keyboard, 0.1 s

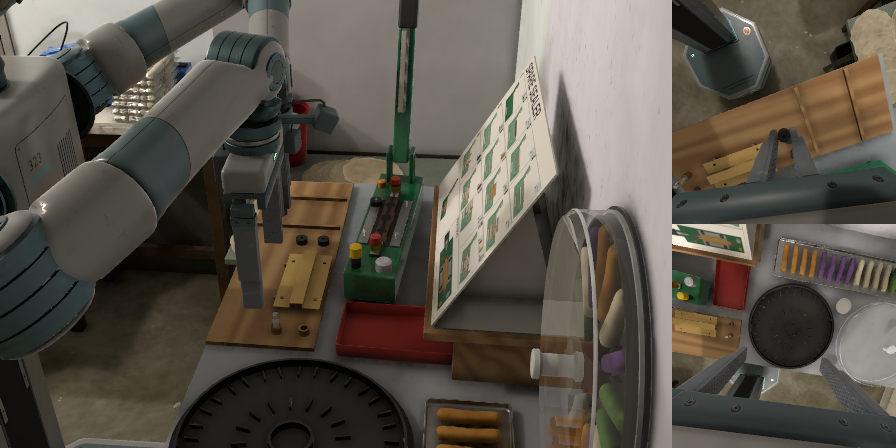R -107 578 830, 0 100 0, -10 0 -99, 128. L -127 783 1315, 1 100 1, 34 -1 94, 21. Base. Camera 870, -2 53 85, 100 3 0

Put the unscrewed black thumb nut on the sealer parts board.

L> f13 e4 x12
